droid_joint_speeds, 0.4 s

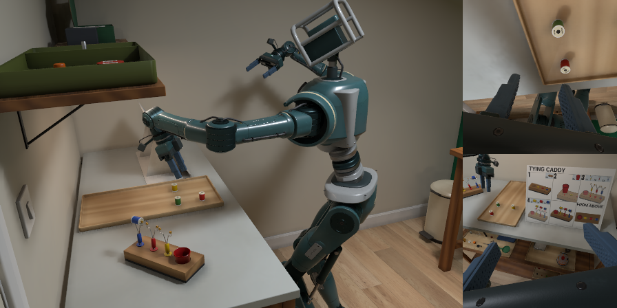R joints 65 79 -33 106 -51 66 -42, 446 -269 1235, 43 80 -42, 90 -41 16, 110. L joints 94 61 -92 77 -76 108 37, 441 397 998, -34 -12 -93, 31 -95 1, 52. Torso joints 399. Base. Camera -316 1412 1536, 45 -82 -36, -88 -46 -4

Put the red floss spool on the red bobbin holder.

[0.00, 0.00, 0.00, 0.01, 0.00, 0.00, 0.00, 0.00, -0.33, -0.38, -0.04, -0.37, 0.29, 0.00, 0.18, 0.52, 0.000, 0.000, 0.000, 0.000]
